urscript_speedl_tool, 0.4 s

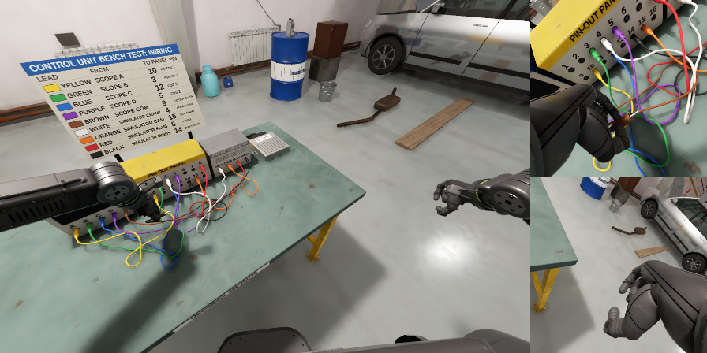R 461 416 292, -5 100 2, 42 0 91, 13, tips 14 21 90, 14 58 92, 5 36 62, -8 34 55, -17 33 50. L -321 495 298, 29 91 -29, 50 -40 -76, 0, tips 14 -30 89, 16 -47 92, 5 -38 53, -8 -35 47, -19 -35 42. Base. Head -5 46. Camera 603, 0 72 69, 100 0 0

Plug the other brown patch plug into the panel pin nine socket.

speedl(in_tool([0.000, 0.000, 0.000, 0.00, 0.00, 0.00]), a=5) # right
rq_move(213) # right
set_thumb([0.000, 0.000, 0.000]) # right
set_index([0.000, 0.000, 0.000]) # right
set_middle([0.000, 0.000, 0.000]) # right
set_ring([0.000, 0.000, 0.000]) # right
set_little([0.000, 0.000, 0.000]) # right
speedl(in_tool([-0.037, -0.094, 0.012, -0.08, 0.67, -1.35]), a=5) # left
rq_move(255) # left
set_thumb([0.000, 0.000, 0.000]) # left
set_index([0.000, 0.000, 0.000]) # left
set_middle([0.000, 0.000, 0.000]) # left
set_ring([0.000, 0.000, 0.000]) # left
set_little([0.000, 0.000, 0.000]) # left
set_base([0.000, 0.000, 0.000])
set_head([0.00, 0.00])
